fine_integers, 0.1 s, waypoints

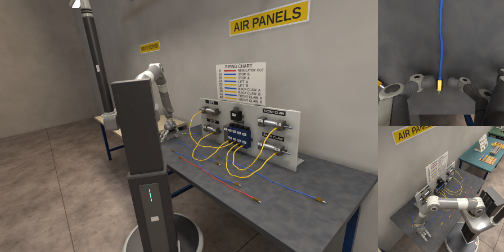R 592 -151 9, 0 0 -100, -46 89 0, 24, tips 0 -25 158, 30 125 157, 0 23 160, -30 124 158. Base. Camera -1201 -196 701, 95 -7 -31, -10 -99 -10
59235,-15051,874,-7459,30491,-36,2376,0,-2452,15753,3034,12500,15651,0,2254,16007,-3034,12417,15754,0,0,0

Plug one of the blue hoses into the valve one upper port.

59230,-15045,884,-7459,30492,-33,1471,0,-2061,15753,3034,12584,15608,0,1767,16008,-3034,12461,15713,99,0,-3
